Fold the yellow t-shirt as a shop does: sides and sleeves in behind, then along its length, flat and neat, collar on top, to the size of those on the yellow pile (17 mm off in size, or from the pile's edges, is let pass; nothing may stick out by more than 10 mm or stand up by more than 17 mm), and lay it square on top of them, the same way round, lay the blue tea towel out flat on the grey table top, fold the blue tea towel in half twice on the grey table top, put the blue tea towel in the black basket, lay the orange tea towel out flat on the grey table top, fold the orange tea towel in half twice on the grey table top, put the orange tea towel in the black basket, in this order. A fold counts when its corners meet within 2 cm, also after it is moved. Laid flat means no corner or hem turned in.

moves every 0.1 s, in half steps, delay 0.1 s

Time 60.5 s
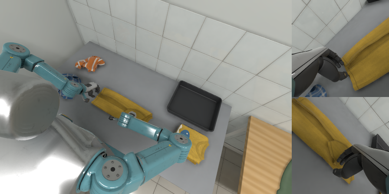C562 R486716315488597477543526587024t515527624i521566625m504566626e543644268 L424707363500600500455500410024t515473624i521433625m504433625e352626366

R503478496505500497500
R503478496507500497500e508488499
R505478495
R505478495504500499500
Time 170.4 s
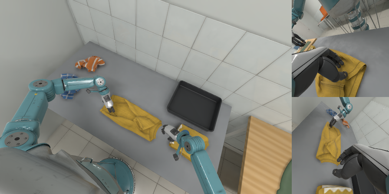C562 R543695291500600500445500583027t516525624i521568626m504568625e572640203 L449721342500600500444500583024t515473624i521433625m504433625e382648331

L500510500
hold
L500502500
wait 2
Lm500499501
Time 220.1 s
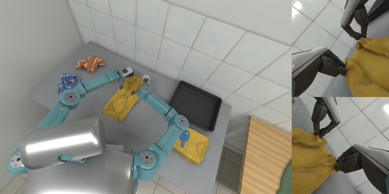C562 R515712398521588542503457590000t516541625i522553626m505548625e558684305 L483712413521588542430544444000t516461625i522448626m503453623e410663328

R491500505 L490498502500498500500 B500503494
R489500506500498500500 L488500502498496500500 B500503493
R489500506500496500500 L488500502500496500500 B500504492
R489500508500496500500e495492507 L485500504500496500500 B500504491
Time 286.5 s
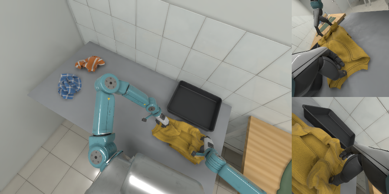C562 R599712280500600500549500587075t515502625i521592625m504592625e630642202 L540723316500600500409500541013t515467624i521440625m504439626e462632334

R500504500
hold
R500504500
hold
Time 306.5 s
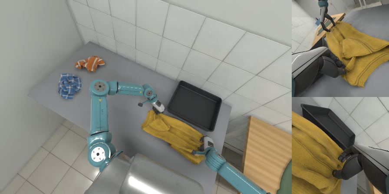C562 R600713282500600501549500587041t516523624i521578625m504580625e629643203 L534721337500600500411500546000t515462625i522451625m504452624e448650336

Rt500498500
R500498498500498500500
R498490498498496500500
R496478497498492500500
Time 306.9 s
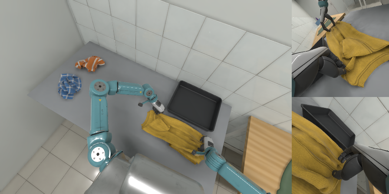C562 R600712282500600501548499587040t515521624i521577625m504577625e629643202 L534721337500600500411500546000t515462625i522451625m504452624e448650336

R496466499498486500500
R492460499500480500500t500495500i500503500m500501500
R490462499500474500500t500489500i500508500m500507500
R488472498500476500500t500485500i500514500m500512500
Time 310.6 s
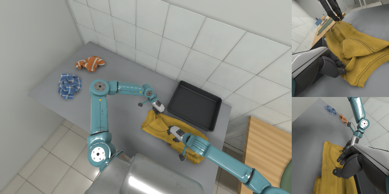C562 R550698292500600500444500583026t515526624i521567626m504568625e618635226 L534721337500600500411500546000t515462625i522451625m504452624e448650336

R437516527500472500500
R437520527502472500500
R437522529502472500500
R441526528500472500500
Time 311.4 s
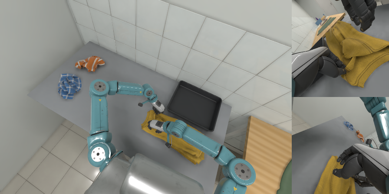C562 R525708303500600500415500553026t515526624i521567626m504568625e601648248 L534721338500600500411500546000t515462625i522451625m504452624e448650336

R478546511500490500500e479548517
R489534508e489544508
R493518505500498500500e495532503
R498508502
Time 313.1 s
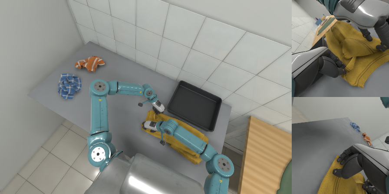C562 R519723307500600501411499545026t515526624i521567626m504568625e595667251 L534721338500600500411500546000t515462625i522451625m504452624e448650336

hold
hold
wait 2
R500504500i500501499
R500506500
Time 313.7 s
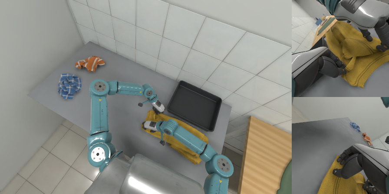C562 R519723307500600501411499545026t515526624i521567626m504568625e595668251 L534721337500600500411500546000t515462625i522451625m504452624e448650336

R500508500
hold
R500506500
R500508500i500501501
Rm500501500
Rt499500500
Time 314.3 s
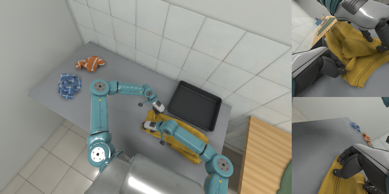C562 R518723307500600501411499545026t515526624i521568625m504567625e595668251 L534721337500600500411500546000t515462625i522451625m504452624e448650336

R502506500
Rm500501501
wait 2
R500506500t500503500i500497500m500497500
Rt500505500i500496500m500495500
R498506502i500495500m500495500
R498508502t500505500i500495500m500495500
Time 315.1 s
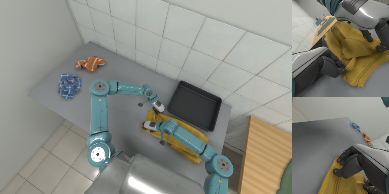C562 R518723307500600501411499545021t515528624i521565625m504564625e595668251 L534721337500600500411500546000t515462625i522451625m504452624e448650336

R498506502t500505500i500495500m500495500
R498506502t500505500i500495500m500495500
R498508502t500506500i500495500m500495500
R498508500t500507500i500494500m500495500
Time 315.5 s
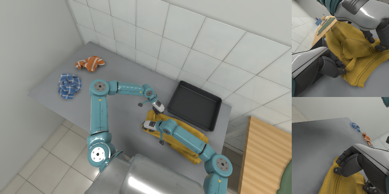C562 R518723307500600501411499545013t515531625i521560626m504559625e594668251 L534721337500600500411500546000t515462625i522451625m504452624e448650336

R498506500t500505500i500494500m500495500
Rt501502499i500493500m500494500
Ri500492499m500494500
Ri500491498m500493499
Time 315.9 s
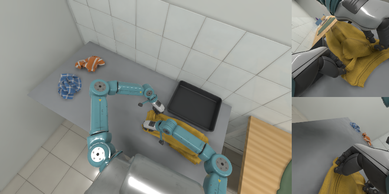C562 R517723307500600501411499545008t514533626i521556627m504555626e594668252 L534721337500600500411500546000t515462625i522451625m504452624e448650336

Rm500493499
Rt502519494i498488495m500495496
Rt504533487i497481491m501491494
Rt506542479i497475486m501489492
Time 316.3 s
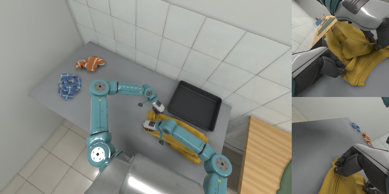C562 R517723307500600501411499545001t514533625i521549625m504550625e594668252 L534721337500600500411500546000t515462625i522451625m504452624e448650336

hold
Rt506539480
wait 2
Rm498486492
R498504498 L500498500
R498500498e500510500 L500496500
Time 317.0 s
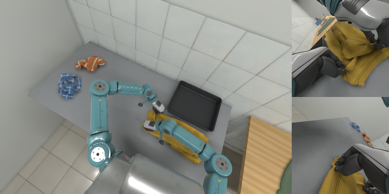C562 R517723308500600501411499546000t514536624i521549625m507551625e594668252 L534721337500600500411500546000t515462625i522451625m504452624e448650336

R500494498498500500500e500510500 L500492500
R500486498 L502486500
R500478498500502500500i497475486 L502480500
R500476498500502500500 L502480498500502500500
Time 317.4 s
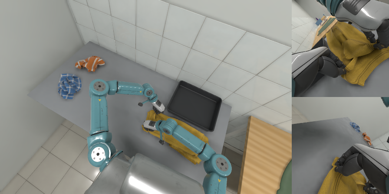C562 R517722307500600500411500546000t514536624i521549625m506551625e594669252 L534719337500600500411500546000t515462625i522451625m504452624e448649336

R500476500 L502482498
R500476500 L502482500
R500476498 L500480500
R502476498498502500500 L500480498
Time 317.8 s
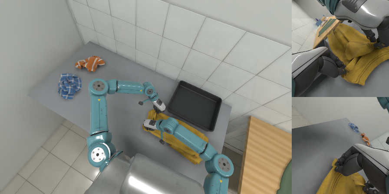C562 R517716307500600500411500546000t514536624i521548625m506551625e595666252 L534715337500600500412500547000t515462625i522451625m504452624e448648336

R502478500 L502482498
R500484500 L502488500
R500492500 L502494500500502500500
R500496500
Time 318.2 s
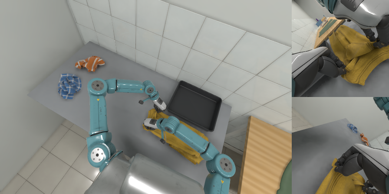C562 R518712307500600499412500547000t514536624i521548625m506551625e595664252 L535711337500600500412500547000t515462625i522451625m504452624e447646336

L500500500
hold
hold
R500500498 L500498500
R502496498 L502496498
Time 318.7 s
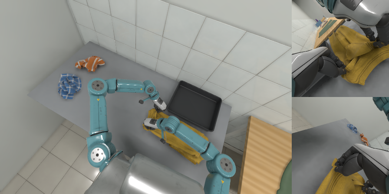C562 R518711307500600499412500547000t514536624i521548625m506551625e595664252 L535711337500600500412500548000t515462625i522451625m504452624e448646336

R505490497502502502500 L505490495502500502500
R509484493 L509486493503500505500
R513478492503500505500 L513478492503500505500
R514472490503500505500 L516474488503500505500
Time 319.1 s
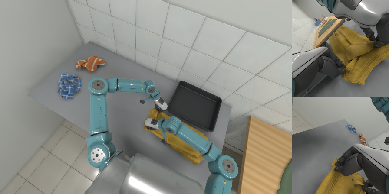C562 R519709306499600500412499548000t514536624i521548625m506551625e597663251 L536709336498600501412498548000t515462625i522451625m504452624e449645336

R518468488503502505500 L518470487503500507500
R520466485503502507500e529482480 L520466485505502507500
R522464485503502507500e530484478 L522464485505502507500
R522464485503502507500e530488476 L522466485505502509500
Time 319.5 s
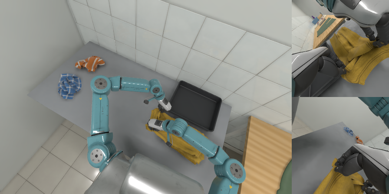C562 R523702303494600503413494549000t513536624i521548625m506551626e602661247 L540702333494600504413492548000t515462625i522451625m504452624e453640336

R524464485503500507500 L524466487503500508500
R526466486503500507500t507539480 L524466485503500507500
R524466485503500507500 L526464486505500507500
R524466485503500507500 L526466486505500507500
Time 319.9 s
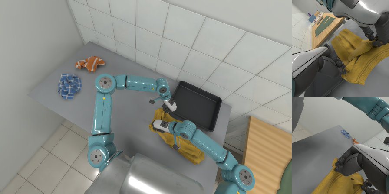C562 R527695301490599506413489549000t513536624i521548625m506551626e608659242 L544695331489599507413487548000t515462625i522451625m504452624e460634335

R526466486503500507500 L526466486503500507500
R526468486503500507500 L527468484503500508500
R526468486503500507500 L527466484505500509500
R529468484503500507500 L529468484505500507500
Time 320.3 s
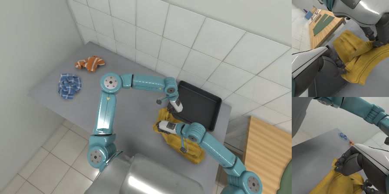C562 R533687297485598509414482548000t514536624i521548625m506551626e614658237 L550687327482598510415480548000t515462625i522451625m504452624e468629333

R529470484503500507500 L529470484505500507500
R529472484503500507500 L529472484505500507500
R529472484503500507500 L531472484505500509500
R529474484503500507500 L531472484505500509500
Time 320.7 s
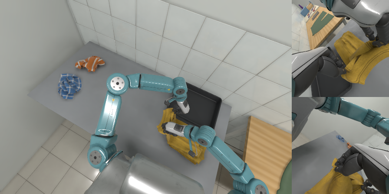C562 R539681294480597511415477548000t514536624i521548625m506551626e618658231 L556681324477596513416473547000t515462625i522451625m504452624e476624330

R531474482503500507500 L531474482505500507500
R531474482503500507500e519496468 L531474482505500507500
R531476482503500507500 L531476482505500509500
R531476482503500507500 L531478482505500509500
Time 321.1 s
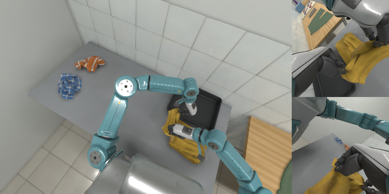C562 R546675290475596514417472547000t513536624i521548625m506551626e623659224 L562675320471594517418467546000t515462625i522451625m504452624e486620325

R531480484503500505500 L531480482505500507500
R526482486503500505500 L527482484503500507500
R520486487501500504500 L522486487503500505500
R518490490 L515490492501500504500
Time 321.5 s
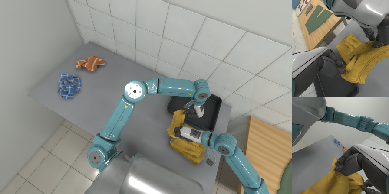C562 R551671287471594516418467547000t513536624i521548625m506551626e626659218 L568671317466592519420461545000t515462625i522451625m504452624e495618319

R511494496500500502500 L511492496502500502500
R506496499 L507496497
R502498498
hold
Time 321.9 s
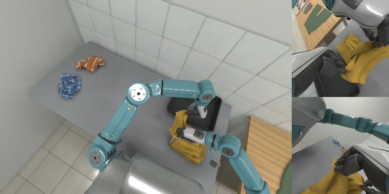C562 R554669286470594516418466547000t513536624i521548625m506551626e627660215 L570669316465591520420459544000t515462625i522451625m504452624e499618317

hold
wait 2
R498500502502500500500 L498500502
R495500503 L495500503 B500498500
R493500503 L493500505 B501496500
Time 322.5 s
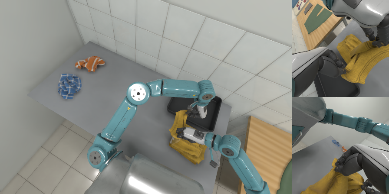C562 R553669286470594517418466546000t513536624i521548625m506551626e627660215 L570669316465591520420459544000t515462625i522451625m504452624e499618317

R491500505 L491500505 B501494500
R487500506 L487500506 B502493500
R483500508 L483500508 B502491500
R480500511 L480500509 B502490500
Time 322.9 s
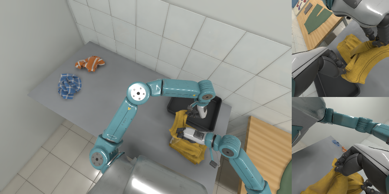C562 R553669286470594517418466546000t513536624i521548625m506551626e628660216 L570669316465591520420459544000t515462625i522451625m504452624e499618317

R478500511 L478500511 B502489500
R476500513 L476500513e477492507 B503487500
R474500514 L474500514 B503486500
R476500515 L474500514 B503486500
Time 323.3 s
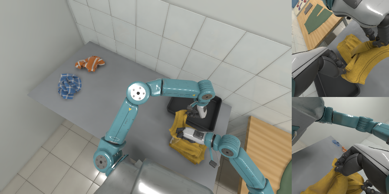C562 R553669286470594517418466546000t513536624i521548625m506551626e631659218 L570669316465591520420460544000t515462625i522451625m504452624e499617317

R472500514e489488521 L472500514 B503485500
R470500514 L471500516 B503484500
R472498514 L472500514500500502500 B503484500
R472498514 L472500514 B503485500
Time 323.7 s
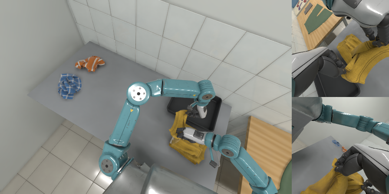C562 R553669286470594517418466546000t513536624i521548625m506551626e634657219 L570669316465591520420459544000t515462625i522451625m504452624e499616316

R469500516 L469500516 B503485500
R472500514 L471500516 B503486500
R474500512 L474500512 B503486500
R476500513 L476498513 B503487500
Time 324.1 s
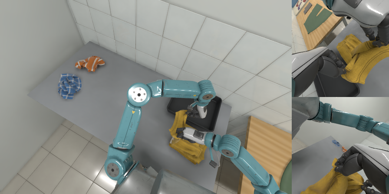C562 R553669286470594517418466546000t513536624i521548625m506551626e637656221 L570669316464591520420459544000t515462625i522451625m504452624e499616315

R478500513 L478500511 B503488500
R480500511 L480500511 B502489500
R482500510 L482500510 B502491500
R485500506 L485500508 B501493500
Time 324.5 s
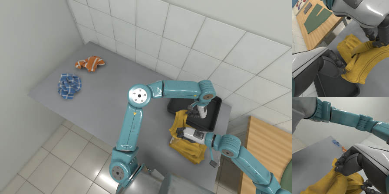C562 R553669286470594517418466546000t513536624i521548625m506551626e639655223 L570669316464591520420459544000t515462625i522451625m504452624e499617313

R487500506 L489500506 B501494500
R491500505 L491500505 B501495500
hold
L498500502
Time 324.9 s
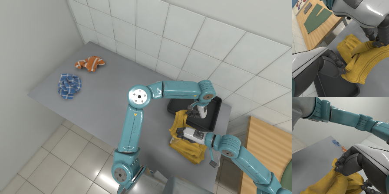C562 R553669286470594517418466546000t513536624i521548625m506551626e640655223 L570669316464591520420459544000t515462625i522451625m504452624e499617313

hold
hold
hold
hold
hold
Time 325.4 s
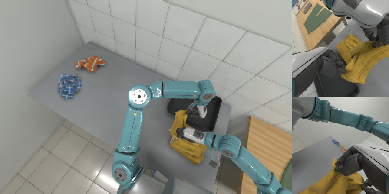C562 R553669286470594517418466546000t513536624i521548625m506551626e640655224 L570669316464591520420459544000t515462625i522451625m504452624e499617313

hold
L500500500
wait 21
L502498500
R502498498 L502496498
R507496497502500502500 L507492497502500502500
R509496495 L511488494501500504500
R513496492501500504500 L515484492503500505500
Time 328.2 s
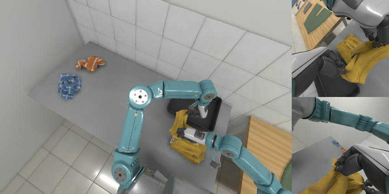C562 R554669286469594518419465546000t513536624i521548625m506551626e640655223 L571668316463591521421458544000t515462625i522451625m504452624e500617312

R516498490501500504500 L518484490503500505500
R518498488501498504500 L522488489503500507500
R520500489503498505500 L524494487503500508500
R522504489503500505500 L524502485505500509500
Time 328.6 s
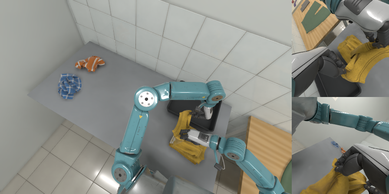C562 R557668284466592519419462545000t513536624i521548625m506551626e643657220 L575665314460589523423454543000t515462625i522451625m504452624e506615310

R522508489501500504500 L522508487505500507500
R520514489501500506500 L522514487505500507500
R520518489503500507500 L524520487505500509500
R522522487503500505500 L524524487505500509500
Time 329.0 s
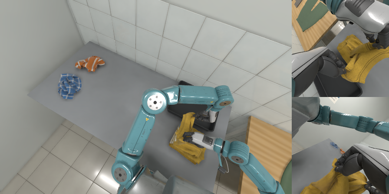C562 R562670281463590521421457544000t513536624i521548625m506551626e646661215 L580667311454585525426448542000t515462625i522450625m504452624e514614307

R522522487503500505500 L522524487505500507500
R520522489501500504500 L522524489505500507500
R518522488501500504500 L522526489505500507500
R518522488501500504500 L522524489503500507500
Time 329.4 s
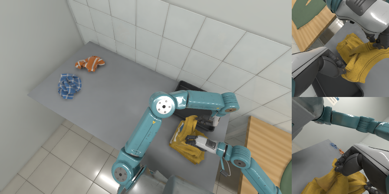C562 R566674279460589523423454544000t513536624i521548625m506551626e649668209 L584671309450582528428443540000t515462625i522450625m504452624e522616304

R520522491501500504500 L520522487503500507500
R518522490501500504500 L520524489503500507500
R518522490504500503500 L520524489505500507500
R518522490504500503500e508516473 L520524489505500507500
